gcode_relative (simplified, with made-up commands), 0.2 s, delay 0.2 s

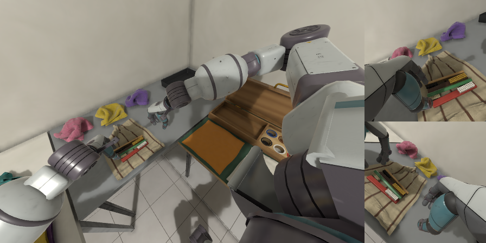R 579 -274 906, 0 0 -100, 98 20 0, 40, tips 21 28 153, 30 88 155, 6 88 154. L 611 -23 880, 1 -21 -98, -100 2 -1, 40, tips 21 -28 153, 30 -88 155, 6 -88 154. Base. Head -45 48. Camera 185 -56 1408, 47 -47 -74, -71 -71 0

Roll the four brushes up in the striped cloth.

T1 G91 G1 X-4.4 Y5.3 Z-0.6 A0.0 B0.1 C5.8 S40.1
T2 G91 G1 X-4.8 Y6.0 Z3.4 A1.1 B-0.4 C-6.7 S40.1
